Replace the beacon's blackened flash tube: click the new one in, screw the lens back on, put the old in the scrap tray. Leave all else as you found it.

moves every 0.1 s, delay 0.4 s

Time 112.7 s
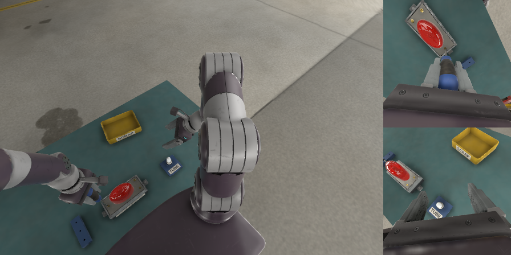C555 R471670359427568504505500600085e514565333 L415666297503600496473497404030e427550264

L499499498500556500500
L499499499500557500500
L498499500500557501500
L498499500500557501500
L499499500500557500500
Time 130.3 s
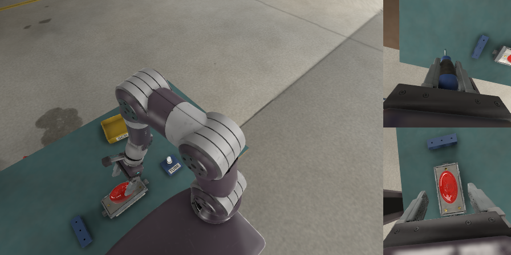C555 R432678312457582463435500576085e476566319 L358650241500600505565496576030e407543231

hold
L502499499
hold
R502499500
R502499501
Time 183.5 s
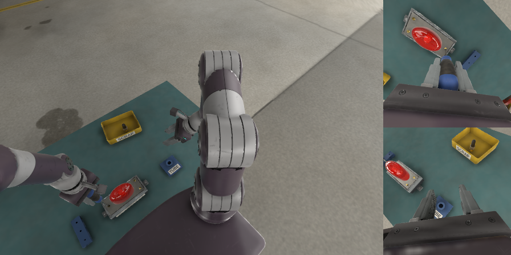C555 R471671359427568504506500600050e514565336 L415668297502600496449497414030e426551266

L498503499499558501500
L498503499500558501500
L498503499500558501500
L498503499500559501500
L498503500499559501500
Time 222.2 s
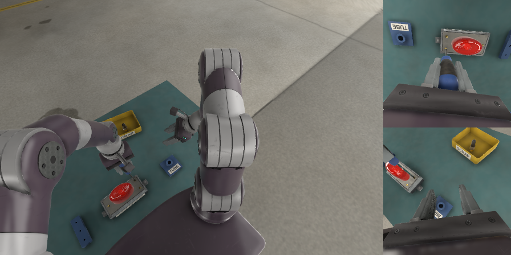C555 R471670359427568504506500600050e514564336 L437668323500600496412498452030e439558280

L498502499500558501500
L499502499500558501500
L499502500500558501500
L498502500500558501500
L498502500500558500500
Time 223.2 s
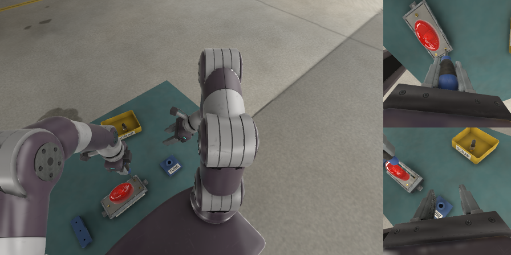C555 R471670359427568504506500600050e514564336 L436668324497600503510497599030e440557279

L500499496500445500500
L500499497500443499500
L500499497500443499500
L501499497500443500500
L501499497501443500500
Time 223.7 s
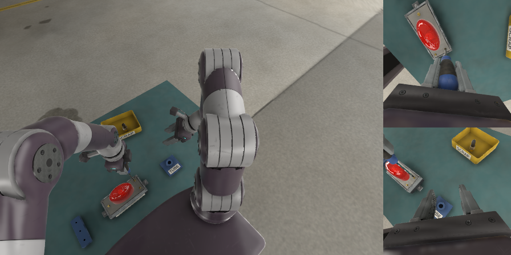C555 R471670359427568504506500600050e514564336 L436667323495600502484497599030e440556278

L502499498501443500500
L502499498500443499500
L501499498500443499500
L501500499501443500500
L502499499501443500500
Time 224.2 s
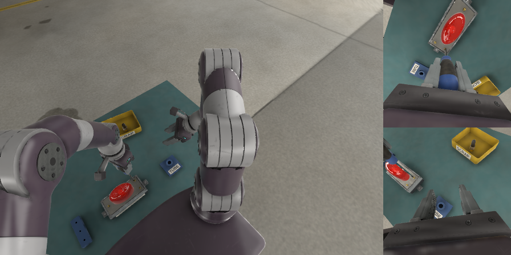C555 R471670359427568504506500600050e514564335 L436667322496600497405497531030e440557279

L502499499501443500500
L501499499500443500500
L501499500500443499500
L501499501501443499500
L500499500501443500500
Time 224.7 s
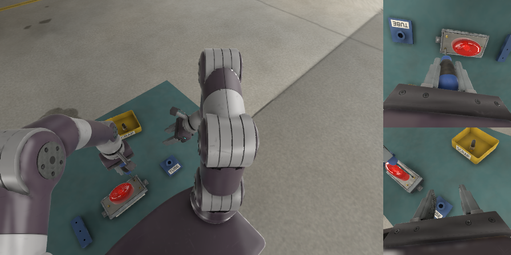C555 R471670359427568504506500600050e514564335 L437667323500600496429497430030e439558279

L499499500501443500500
L500499500500443500500
L499499500500443500500
L499499500501443500500
L499499500501447500500
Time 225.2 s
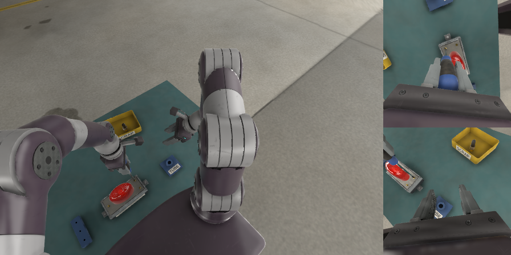C555 R471670359427568504506500600050e514564335 L438667323504600499529497404030e438557279

L499502499500467500500
L499504498
L500503499
hold
hold
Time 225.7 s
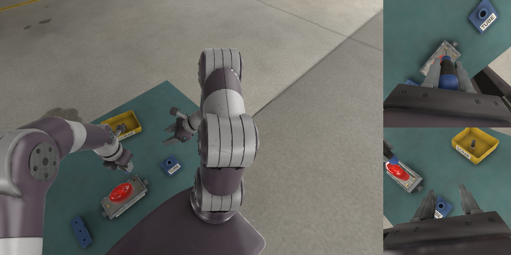C555 R471670359427568504506500600050e514564336 L437667324504600503597497474030e438557278

hold
L500503498500524500500
L500503497500548500500
L500503496500557500500
L500503496500558500500
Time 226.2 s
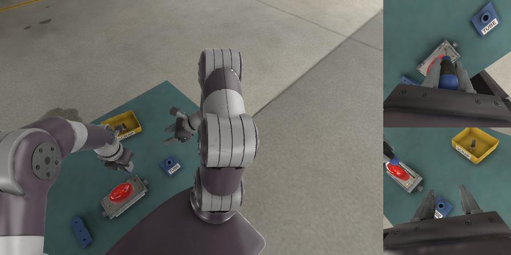C555 R471670359427568504506500600050e514564336 L437668324503600503598497478030e438557279

L500503496500559500500
L500503497500559501500
L499503497500558501500
L499503497500558500500
L498503497500559500500
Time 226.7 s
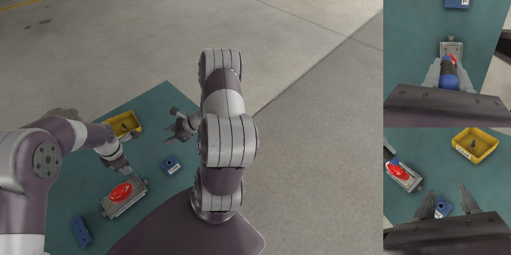C555 R471670359427568504506500600050e514564336 L437668324505600499544497410030e438558279

L498503497499559501500
L498503497499558501500
L498503497500558501500
L498503498500558501500
L498503499499558501500
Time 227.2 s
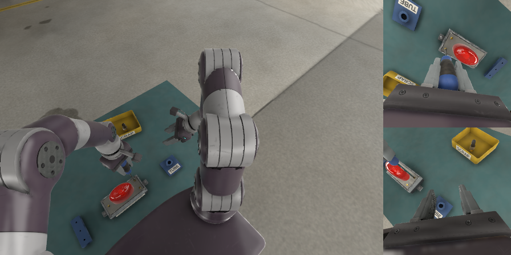C555 R471670359427568504506500600050e514564336 L437668323502600496441498420030e438558280

L498503499499559501500
L498503499500559501500
L498503499500558501500
L498503499500558501500
L498503499500558501500
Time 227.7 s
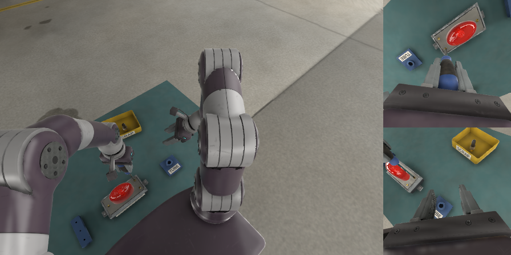C555 R471670359427568504506500600050e514564336 L436668323497600497401497515030e440558280

L498503500500559501500
L499503500500559501500
L499502500500554501500
L499500499500534501500
L499497499500508501500
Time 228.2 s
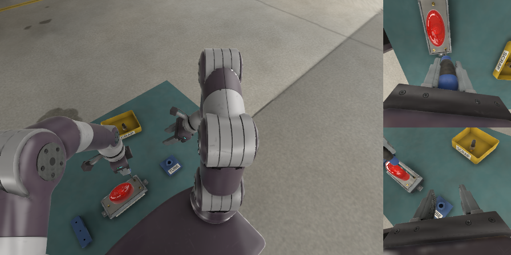C555 R471670359427568504506500600050e514564336 L436668324496600502468497595030e440557279

L499496498500479501500
L499497497500455500500
L500499496500445500500
L500499496500443500500
L500499497501443500500
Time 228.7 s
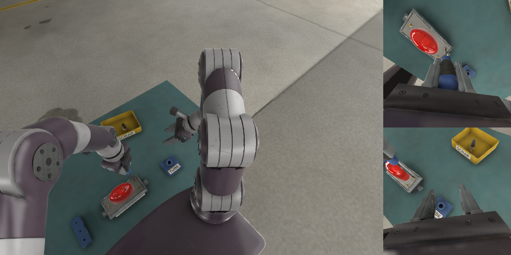C555 R471670359427568504506500600050e514564335 L436668324497600504522497597030e439556278

L500499497501443500500
L501499497500443499500
L502500498500443499500
L502500499500443500500
L501500498501443500500
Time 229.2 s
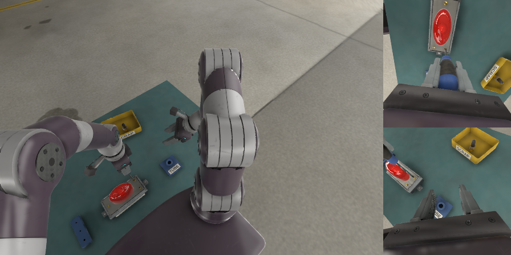C555 R471670359427568504506500600050e514564336 L436667323495600500427497568030e440557278

L501500498501443500500
L502500499501443499500
L502500500501443499500
L501500500501443499500
L501499500500443500500
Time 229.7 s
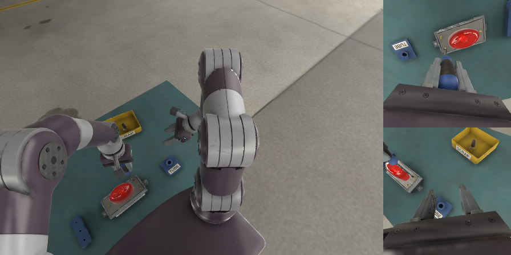C555 R471670359427568504506500600050e514564336 L437667322498600496406497467030e440558279

L501498500500443500500
L500499500501443500500
L500499500501443500500
L500499500501443500500
L499499500501443500500
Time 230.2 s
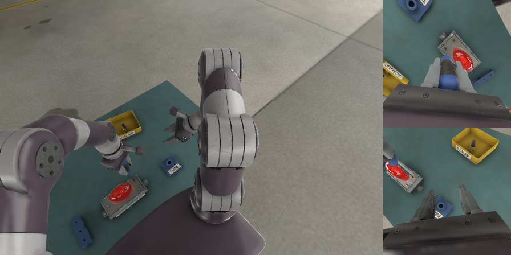C555 R471670359427568504506500600050e514564335 L438667323503600496486497401030e439558279

L498499500500443500500
L499499500500447500500
L500502499501467500500
L500505498
hold
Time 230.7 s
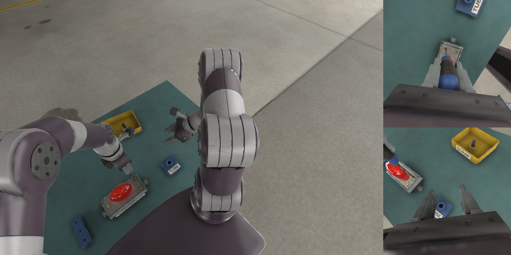C555 R471670359427568504506500600050e514564336 L437668324504600502581498442030e438557278

L499503499500500500500
hold
hold
L500503498500525500500
L500503497500549500500
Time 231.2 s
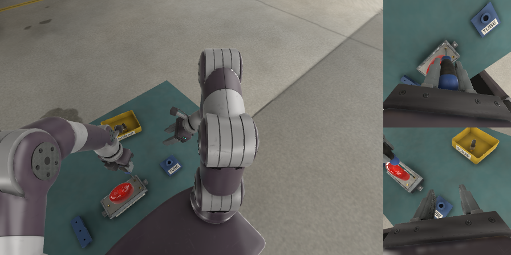C555 R471670359427568504506500600050e514564336 L437668324503600503598498478030e438557279

L500503496500557500500
L500503496500558500500
L500504496500558501500
L499504496500558501500
L499504497500559500500
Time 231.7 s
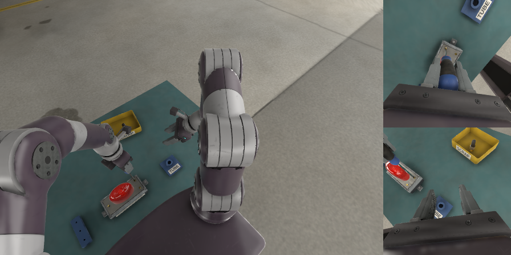C555 R471670359427568504506500600050e514564336 L437668324505600501578497437030e438558279

L498504497499559501500
L499504497499558501500
L498504497500558501500
L498504497500558501500
L498504497499558501500
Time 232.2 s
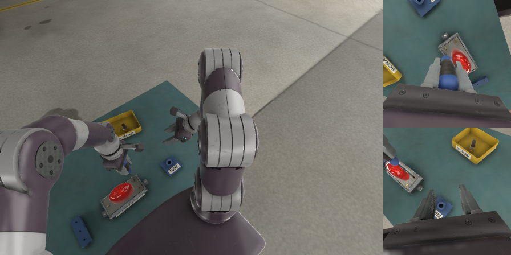C555 R471670359427568504506500600050e514564336 L437668323503600497481498402030e438558280

L498504498499559501500
L498504498499554501500
L498504497499534501500
L498504497500513500500
hold
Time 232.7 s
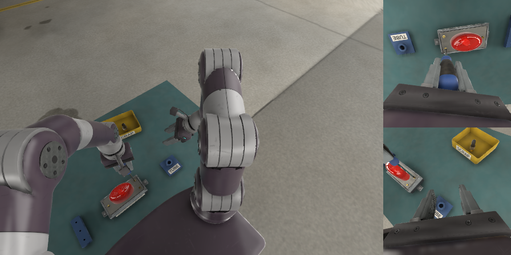C555 R471670359427568504506500600050e514564336 L437668323498600496404497472030e439558280

hold
L499503498499517501500
L499503498499534501500
L498503498500540501500
L498503498500541501500
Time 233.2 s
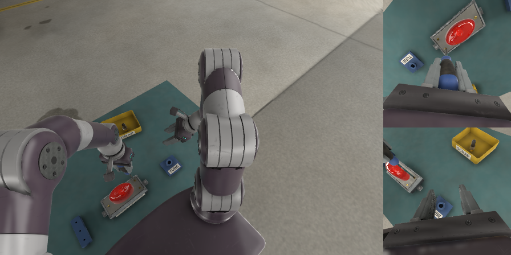C555 R471670359427568504506500600050e514564336 L436668323497600497401498512030e439558280

L498503499499541501500
L498503499499539501500
L499503498500525501500
L499503498500510501500
hold
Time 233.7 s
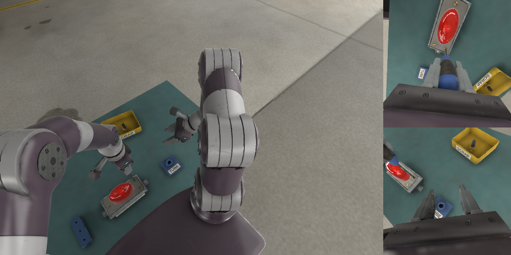C555 R471670359427568504506500600050e514564336 L436668323496600500425497567030e440557279

hold
L499503498500497501500
L499502498500492501500
L499499498500492501500
L499497497500494500500
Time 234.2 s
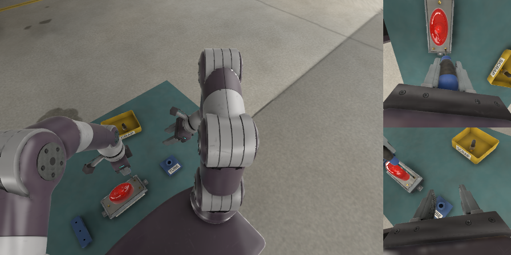C555 R471670359427568504506500600050e514564336 L436668323496600501446497584030e440557279

L499495497500491500500
L499494496501483500500
R500499498 L500494496502469500500
L501494495502457499500
L502494494502452498500
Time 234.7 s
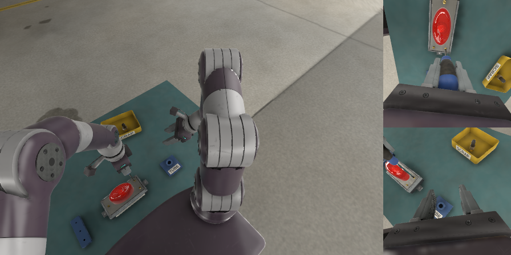C555 R471670359427568504506500600050e514564335 L436668323496600500436497577030e440557278

L503493494502450498500
L505494493502449498500
L507496492502449498500
L508498491502449498500
L509499491501450498500
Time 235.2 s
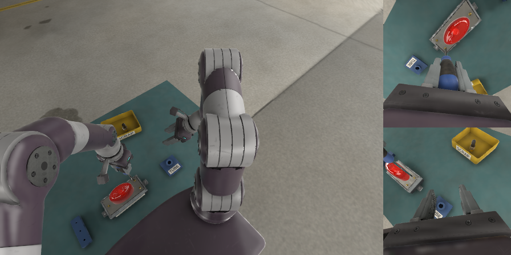C555 R471670359427568504506500600050e514564336 L436665321497600501401497516030e440555276

L509499492501450498500
L508499493501449498500
L507499494501449497500
L506499495501450497500
L505499496500450498500
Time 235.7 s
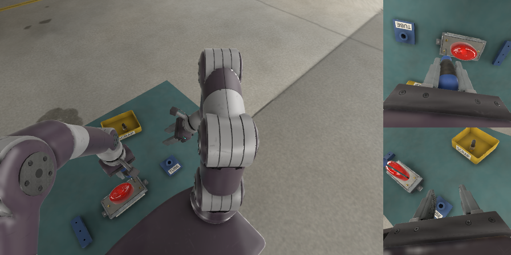C555 R471670359427568504506500600050e514564336 L440664317499600501431500428030e441552273

L504499497500449498500
L503499498500449498500
L502499499500450497500
L500500499500450497500
L498500499499453498500
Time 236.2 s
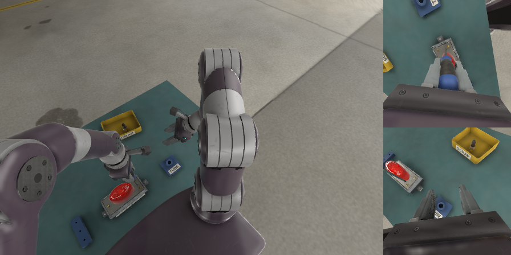C555 R471670359427568504506500600050e514564336 L444664315501600502521501402030e443551271

L498500499499464499500
L499501500500477499500
L499501499500488499500
hold
hold
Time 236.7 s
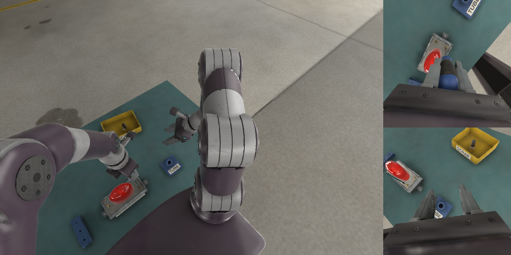C555 R471670359427568504506500600050e514564336 L444664315503600502590498457030e442551271

hold
hold
L501502499
L501505499500500501500
L500505499
L500505499
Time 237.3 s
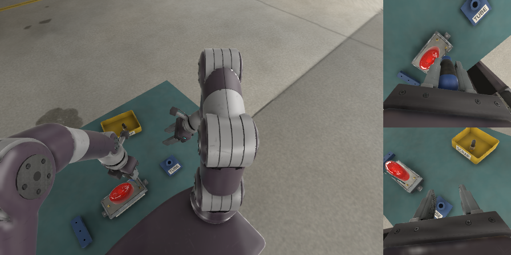C555 R471670359427568504506500600050e514564336 L444664316504600503596497471030e442552272

L500504498
L500502498501504500500
L500502498500524500500
L501502498500545500500
L501502497500555500500
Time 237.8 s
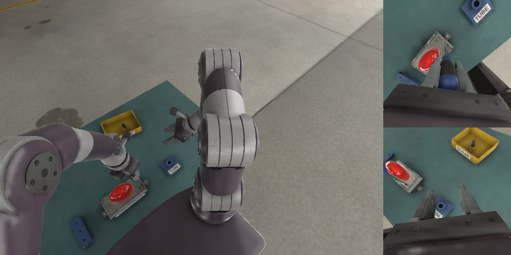C555 R471670359427568504506500600050e514564336 L444667316503600502596498471030e442553273

L500502497500558500500
L500502496500558500500
L500502496500558500500
L499502496500558500500
L499502497499558500500
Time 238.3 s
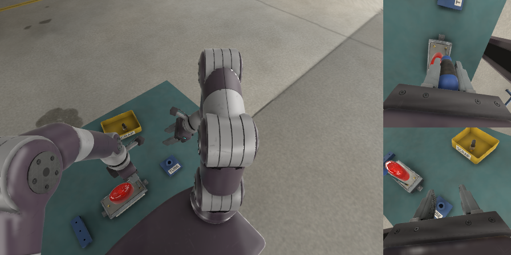C555 R471670359427568504506500600050e514564336 L445667315504600500557498418030e442554274

L499502497499558501500
L498502497500558501500
L498502497500558500500
L498501497499557500500
L498501498499557501500
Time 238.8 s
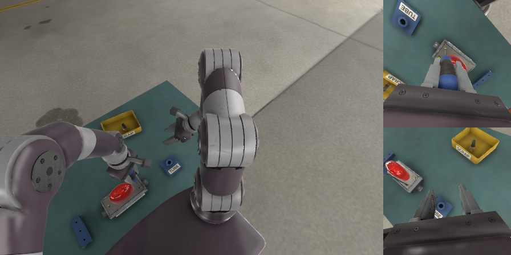C555 R471670359427568504506500600050e514564336 L444667315502600496453498412030e442554275

L498501498499558501500
L498501498499558501500
L498501499499557501500
L498501499499558501500
L498501499500558501500
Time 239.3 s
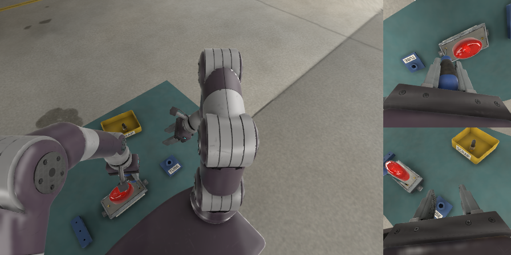C555 R471670359427568504506500600050e514564336 L444667314497600497400497501030e443554275

L498501500500558501500
L499501500499558501500
L499501500500557501500
L500501500500553501500
L500501499500533501500
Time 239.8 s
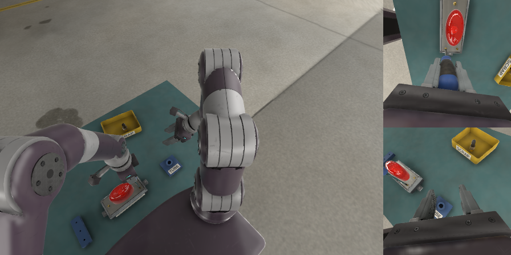C555 R471670359427568504506500600050e514564336 L443667315496600501455497589030e444554274

L499501499501512501500
hold
hold
L499498499
L499496499500496501500
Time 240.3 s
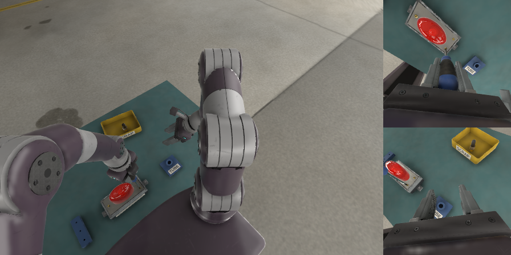C555 R471670359427568504506500600050e514564336 L443668316498600504536497593030e443553274

L499496498500476500500
L500498497501454500500
L500499496500445500500
L500499497500444500500
L500499497500443500500
L500499497500443499500
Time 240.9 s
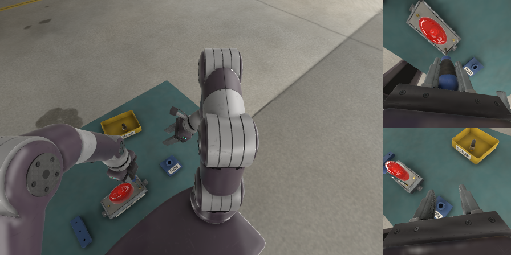C555 R471670359427568504506500600050e514564336 L443667315497600504522497598030e443553273

L501499497501443499500
L501499497501443500500
L502499498500443500500
L502499498500443499500
L502499498501443499500
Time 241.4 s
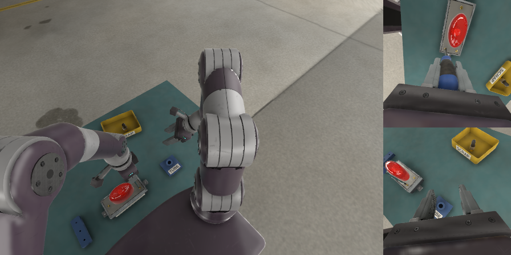C555 R471670359427568504506500600050e514564336 L443667314495600499425497566030e444553274

L501499499501443500500
L501499499500443500500
L501499500500443499500
L501499500501443499500
L501499500501443500500
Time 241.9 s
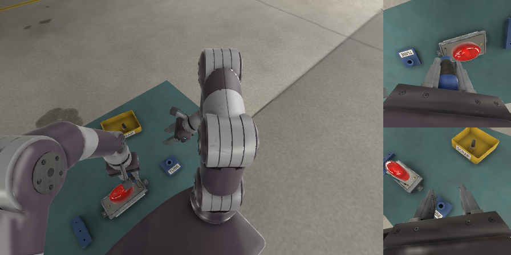C555 R471670359427568504506500600050e514564336 L444667314499600496407497464030e443554274

L501499500500443500500
L501499500500443500500
L500499500500443500500
L499499500501444500500
L498499500501443500500
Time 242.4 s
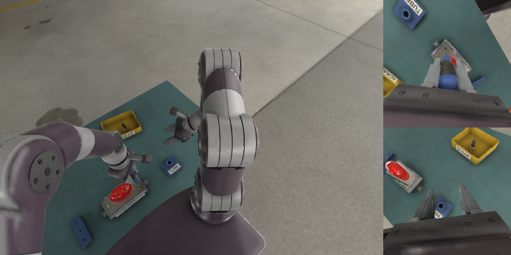C555 R471670359427568504506500600050e514564336 L445667315503600497490498401030e442554274

L499499500501447500500
L499502499500467500500
L500505499500489500500
L500504499500498500500
hold
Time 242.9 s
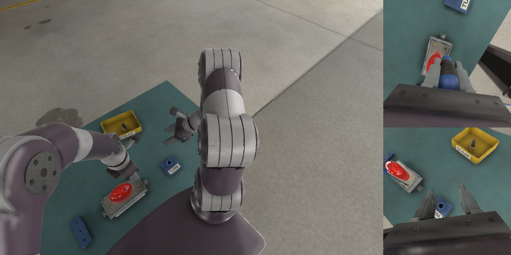C555 R471670359427568504506500600050e514564336 L444667316504600502583498444030e442553273

hold
L500502498500525500500
L500502497500549500500
L500502496500557500500
L500502496500558500500
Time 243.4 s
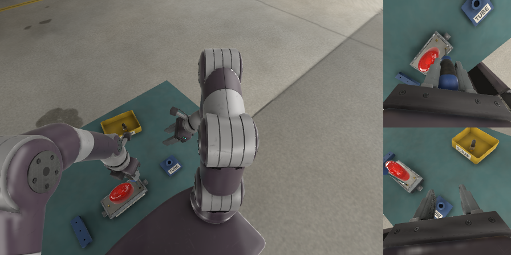C555 R471670359427568504506500600050e514564336 L444668316503600502596498472030e442554274

L500502496500559501500
L499502496500558501500
L499502497500558500500
L498502497499558500500
L498502497499558501500
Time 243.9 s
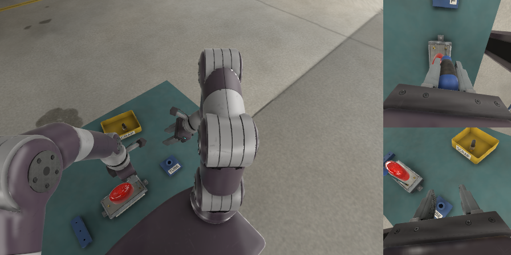C555 R471670359427568504506500600050e514564336 L444668315504600500547498412030e442554275

L499502497500559501500
L498502497500558501500
L498502498500559501500
L498502498499558501500
L498502499499558501500
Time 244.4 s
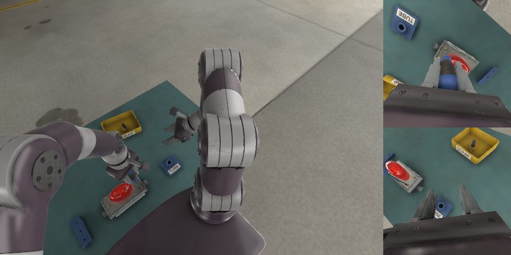C555 R471670359427568504506500600050e514564336 L444668315502600496444498417030e442555275

L498502499500558501500
L498502499500558501500
L498502499500559501500
L499502500499559501500
L499502500499558501500
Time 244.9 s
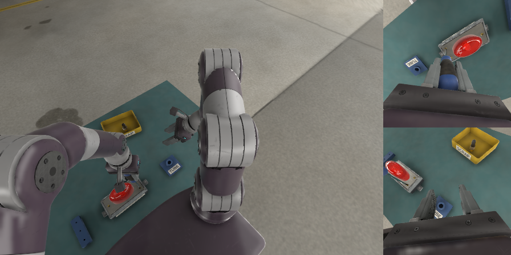C555 R471670359427568504506500600050e514564336 L443668314497600497401498512030e444554275

L499503499500558501500
L499503499500558500500
L499502500500554501500
L499499499500534501500
L499497499500509501500
